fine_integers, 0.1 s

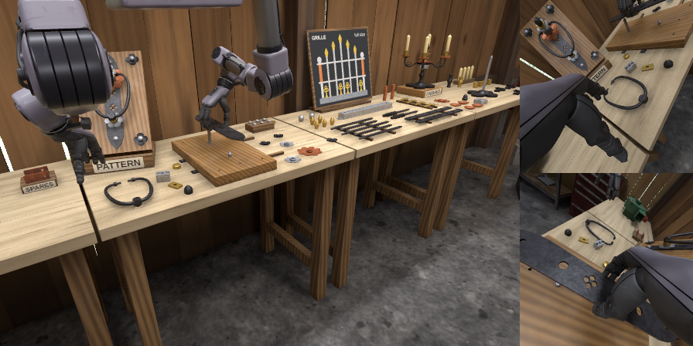R 361 -237 955, -8 -3 -100, -1 100 -3, 52, tips 14 13 124, 23 80 126, 5 81 126, -14 81 122, -33 73 109. L 160 220 974, 0 0 -100, -88 48 0, 96, tips 15 12 123, 26 -105 124, 5 -106 125, -16 -106 122, -40 -102 103. Base. Camera -742 254 1323, 77 -47 -43, -53 -85 -3
36096,-23674,95541,115,-30627,390,5200,1444,1333,12447,2349,8016,12558,500,8050,12574,-1382,8099,12180,-3342,7259,10942,15970,22011,97352,-16020,27008,3,9600,1502,1196,12309,2592,-10542,12444,500,-10618,12530,-1612,-10632,12169,-3972,-10202,10319,0,0,0

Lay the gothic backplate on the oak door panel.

36151,-23676,95283,164,-30633,505,3690,1822,4824,11547,2156,6072,12228,500,6905,12334,-1382,7655,12092,-3359,7239,10941,16005,21993,97357,-16019,27009,-6,9600,1500,1194,12310,2592,-10540,12445,500,-10616,12531,-1612,-10632,12169,-3972,-10200,10319,-10,-12,0
